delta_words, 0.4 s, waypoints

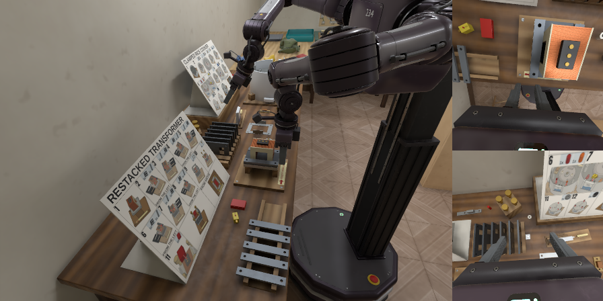R -10 425 1023, -48 87 13, 26 0 96, 92. L 158 505 671, 0 100 0, 27 0 96, 28. Base. Camera 629, -3 57 82, 100 6 0

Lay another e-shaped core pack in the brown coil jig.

R left 22 down 79 near 33 tipaway 0 close 68 L left 8 down 19 near 138 tipaway 0 B500500500
